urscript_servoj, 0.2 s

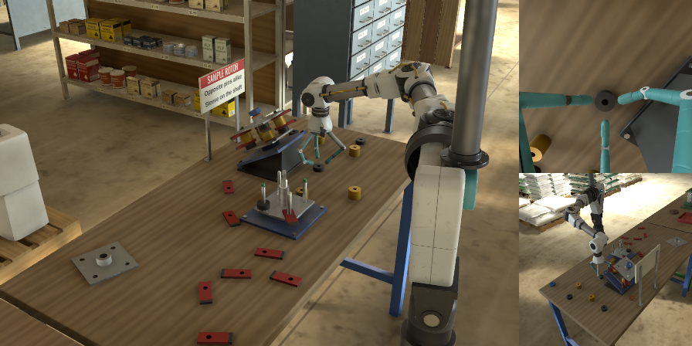R joints 99 82 -117 71 98 -71 -3, 430 -754 11, 0 0 -100, 99 -16 0, 47, tips 0 -30 168, 26 15 168, -26 15 168. Torso joints 336. Base. Camera 44 1062 988, 28 -83 -48, -95 -31 -1
servoj([1.7263, 1.4228, -2.0363, 1.2319, 1.7024, -1.2366, -0.0542])
rq_move(186)
set_thumb([0.000, -0.030, 0.168])
set_index([0.026, 0.015, 0.168])
set_middle([-0.026, 0.015, 0.168])
set_torso([0.336])
set_base([0.000, 0.000, 0.0000])

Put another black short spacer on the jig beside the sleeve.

servoj([1.6806, 1.3946, -2.0748, 1.2010, 1.7426, -1.1621, -0.0698])
set_base([0.000, 0.000, -0.0001])
